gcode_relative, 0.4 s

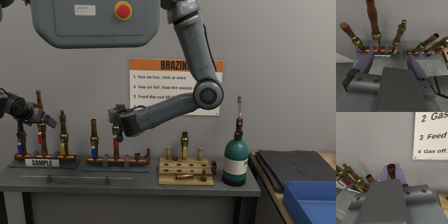R 366 -130 1027, 99 -2 -16, -2 -100 -1, 21. L 377 171 1006, 67 -42 -62, -53 -85 0, 94. Base. Camera -934 153 1472, 88 -36 -32, -37 -93 3

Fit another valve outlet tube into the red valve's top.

T1 G91 G1 X1.8 Y2.9 Z13.3 A-0.1 B-1.3 C0.1 S0.0
